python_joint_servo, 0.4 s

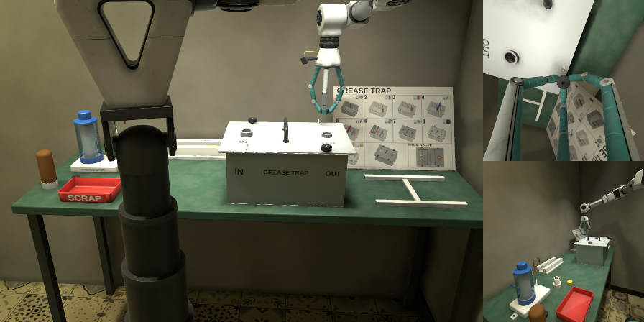R joints 96 83 -114 78 -86 73 -158, 442 -588 227, 0 0 -100, 88 -47 0, 22, tips 0 -17 198, 15 9 198, -14 9 199. Torso joints 479. Base. Camera -801 -38 610, 90 -19 -39, -22 -98 -1
arm.servo_j([1.679, 1.446, -1.981, 1.360, -1.499, 1.275, -2.749])
arm.gripper.move(0.022)
arm.move_thumb(0.000, -0.017, 0.198)
arm.move_index(0.015, 0.009, 0.198)
arm.move_middle(-0.014, 0.009, 0.199)
torso.move(0.479)
base.move(0.000, 0.000, 0.000)

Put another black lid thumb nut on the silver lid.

arm.servo_j([1.664, 1.443, -1.984, 1.397, -1.508, 1.255, -2.707])
arm.gripper.move(0.007)
arm.move_thumb(0.000, -0.003, 0.194)
arm.move_index(-0.004, -0.002, 0.191)
arm.move_middle(0.005, -0.003, 0.191)
